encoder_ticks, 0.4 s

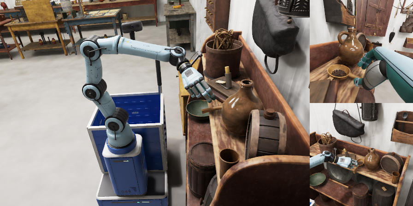R joints -82 -22 24 101 -68 54 123, 485 522 70, 31 54 -79, 94 -5 34, 41, tips 18 27 148, 28 85 149, 8 85 150, -12 48 79, -26 47 71. Camera 1336 350 604, -84 -8 -54, -3 100 -9
1110,1799,2325,3194,1271,2663,3452,41,18,27,148,28,85,149,8,85,150,-12,48,79,-26,47,71

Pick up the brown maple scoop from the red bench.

1118,1883,2327,3146,1297,2707,3405,22,18,40,146,28,76,148,8,76,148,-12,49,77,-25,47,69
